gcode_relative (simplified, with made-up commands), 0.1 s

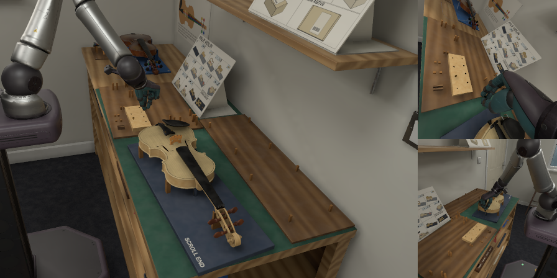R 459 37 148, 6 6 -100, 68 73 9, 0, tips 15 37 124, 23 52 125, 6 52 124, -10 41 60, -22 40 55. Base. Camera 150 -1195 775, 37 77 -52, 92 -39 8

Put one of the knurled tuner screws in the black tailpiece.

G91 G1 X2.4 Y-6.2 Z2.4 A-0.1 B0.0 C4.0 S0.0
